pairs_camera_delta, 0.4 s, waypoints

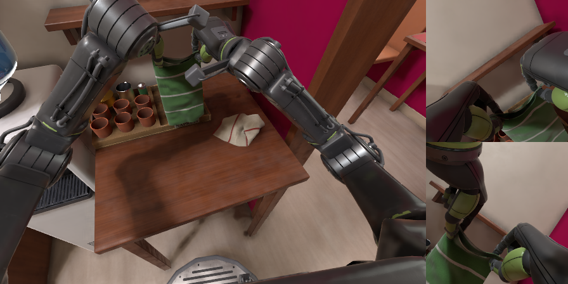R -39 -219 491, -34 -2 94, -32 -94 -14, 0, tips 15 40 123, 17 54 124, 7 45 63, -10 43 56, -22 42 51. L -126 -194 475, 0 29 96, 25 93 -28, 0, tips 13 -39 123, 17 -52 124, 7 -45 63, -10 -43 56, -22 -42 51. Base. Head -8 52. Camera 535, 0 -61 -79

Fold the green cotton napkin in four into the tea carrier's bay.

R: position x=+0 y=+11 z=+11 thumb thumb_x=+1 thumb_y=+11 thumb_z=-4 index index_x=+2 index_y=-10 index_z=-4 middle middle_x=+0 middle_y=-1 middle_z=+0 ring ring_x=+0 ring_y=+0 ring_z=+0 little little_x=+1 little_y=+0 little_z=+0 | L: position x=+0 y=+11 z=+10 thumb thumb_x=+3 thumb_y=-11 thumb_z=-4 index index_x=+1 index_y=+10 index_z=-4 middle middle_x=+0 middle_y=+0 middle_z=+1 ring ring_x=+0 ring_y=+0 ring_z=+0 little little_x=+1 little_y=+1 little_z=+1 | base forward=+0 left=+0 turn_left=+0.0 | head pan=-0.1 tilt=-0.1
